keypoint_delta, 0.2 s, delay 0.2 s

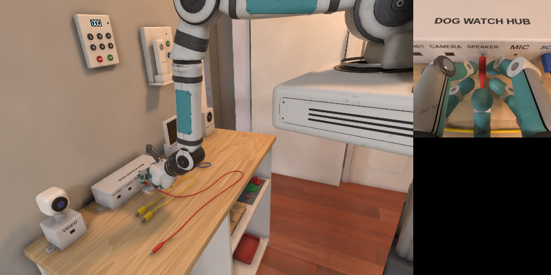R -253 472 718, -70 59 39, 71 65 28, 26, tips 0 -23 147, 21 -7 147, 11 15 146, 13 -17 94, -17 -6 147. Base. Camera 512, -3 39 92, 100 9 0

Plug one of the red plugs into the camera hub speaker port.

R501500500502503501496497498t500500500i500500499m494492499r500500500l509503499
